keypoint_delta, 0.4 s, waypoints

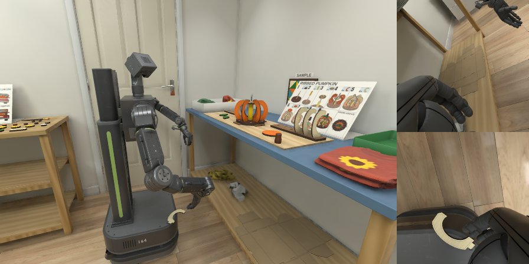R -70 677 940, -79 28 55, 23 96 -16, 81, tips 13 -10 103, 18 87 105, 4 88 105, -10 89 102, -23 86 87. L -95 508 1403, 0 100 0, -72 0 69, 18, tips 13 -24 104, 20 -55 106, 6 -54 105, -8 -34 55, -18 -33 50. Base. Camera 1088, 0 28 96, 100 1 0

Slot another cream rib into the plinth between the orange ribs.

R497525532528428507481436538t500500501i500502500m500500500r500500500l500501499 L500500500497500503503500497t500500500m500500500r500499500l500500500 B500500500
